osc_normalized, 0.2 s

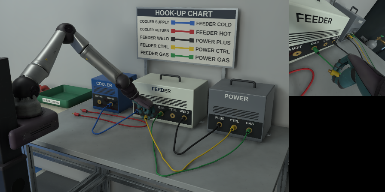R 559 -290 910, 16 8 -98, 43 -90 -1, 13, tips 15 31 124, 23 59 125, 6 60 125, -10 43 56, -22 41 51. Base. Camera -820 -1113 1547, 81 49 -31, 51 -86 -2

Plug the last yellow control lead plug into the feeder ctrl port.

[0.110, -0.180, -0.030, 0.027, 0.010, -0.252, 1.00, 0.000, -0.006, 0.000, 0.000, 0.000, 0.000, 0.001, 0.006, 0.000, 0.000, 0.000, 0.000, 0.000, 0.000, 0.000, 0.000, 0.000, 0.000]
